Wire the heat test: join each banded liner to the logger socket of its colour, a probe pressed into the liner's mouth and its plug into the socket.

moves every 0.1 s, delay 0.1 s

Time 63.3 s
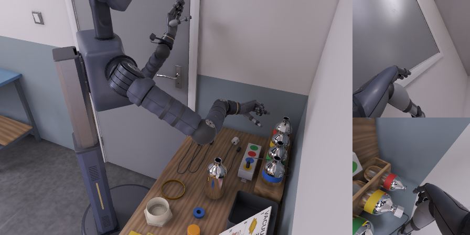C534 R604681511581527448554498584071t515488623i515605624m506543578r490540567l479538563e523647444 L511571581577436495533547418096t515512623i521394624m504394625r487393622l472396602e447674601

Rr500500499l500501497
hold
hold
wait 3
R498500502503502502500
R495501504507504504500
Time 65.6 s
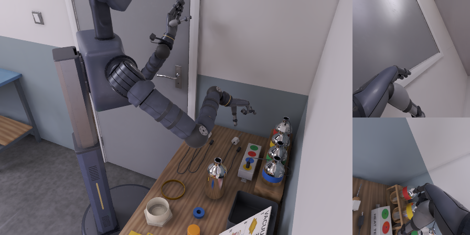C534 R585691527538590478588471537072t515488623i515605624m506544574r490540566l478539560e517659452 L511571581577436495533547418096t515512623i521394624m504394625r487393622l472396602e447674601

R491507507516507508500
R492508507516507507500e494507499
R492509507516507507500
R493508506516507508500
R493509506516507508500
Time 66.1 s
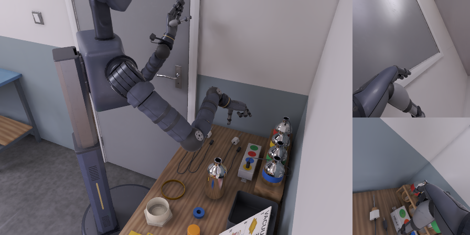C534 R580696532522597506596477514072t515488623i515605624m506544574r490540566l478539560e513664452 L511571581577436495533547418096t515512623i521394624m504394625r487393622l472396602e447674601

R494510506516508507500
R494512505515508508500
R495514507513509509500
R495516509511511510500
R496519510509513510500
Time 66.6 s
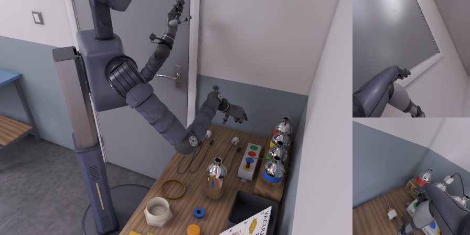C534 R576702537511596526599490495072t515488623i515605624m506544574r490540566l478539560e507670455 L511571580577436495533547418096t515512623i521394624m504394625r487393622l472396602e447674601

R497521509508514510500
R499523509508513511500
R500523508508513511500
R502523507508513510500e497503516
R503523506508512510500
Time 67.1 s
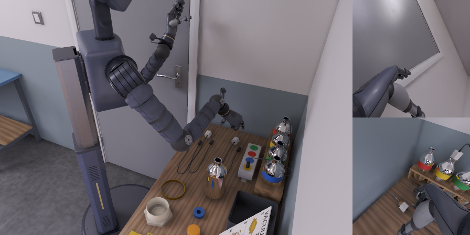C534 R576715542500592539595513470072t515488623i515605624m506544574r490540566l478539560e504673465 L511571581577436495533547418096t515512623i521394624m504394625r487393622l472396602e447674601

R504520505507511508500
R503517505505509507500
R502513504504507505500
R501509502503505504500
R500505501
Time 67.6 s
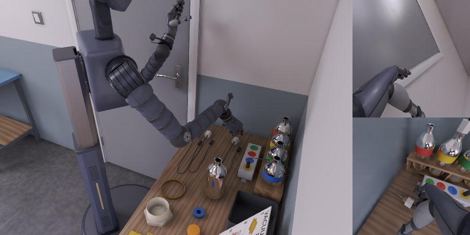C534 R577723544496587549587527458072t515488623i515605624m506544574r490540566l478539560e503674471 L511571581577436495533547418096t515512623i521394624m504394625r487393622l472396602e447674601

R500501500
hold
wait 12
R502509499
R503518498
R502522499
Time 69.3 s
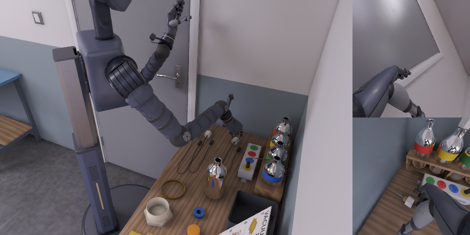C534 R578726544496587549586528458072t515488623i515605624m506544574r490540566l478539560e502674472 L510571581577436495533547418096t515512623i521394624m504394625r487393622l472396602e447674601

R501523499
R501519500
R499513500
R494506503
R488503505
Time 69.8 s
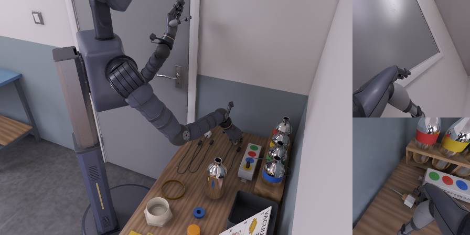C534 R578736544496587549586528458072t515488623i515605624m506544574r490540566l478539560e501675474 L511571581577436495533547418096t515512623i521394624m504394625r487393622l472396602e447674601

R482500509
R478500511
R477500511e490506499
R479500510e491505498
R482500508e492504499
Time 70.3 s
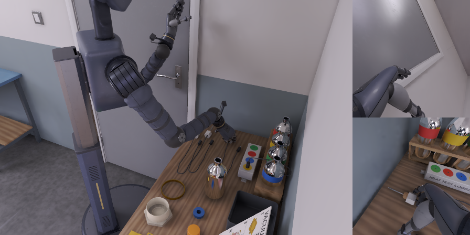C534 R567736549496587549586528458072t515488623i515605624m506544574r490540566l478539560e496678474 L510571581577436495533547418096t515512623i521394624m504394625r487393622l472396602e447674601

R487498506
R494491502
R501483499
R508476492
R512474485
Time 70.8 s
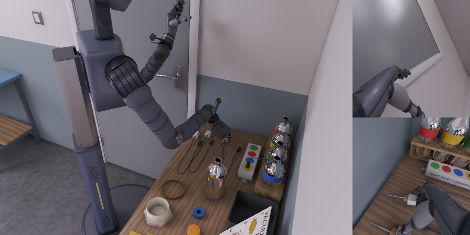C534 R564731551496587549586528458072t515488623i515605624m506544574r490540566l478539560e495678472 L510571581577436495533547418096t515512623i521394624m504394625r487393622l472396602e447674601

R515482476
R519491468
R520496465
R519499466e507495476
R516509473
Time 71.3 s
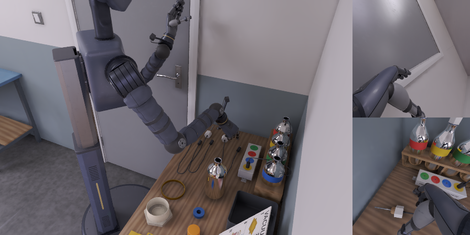C534 R574724534496587549586528458072t515488623i515605624m506544574r490540566l478539560e499676461 L511571580577436495533547418096t515512623i521394624m504394625r487393622l472396602e447674601

R513519481
R507524490
R503524496
R500520500
R499515501
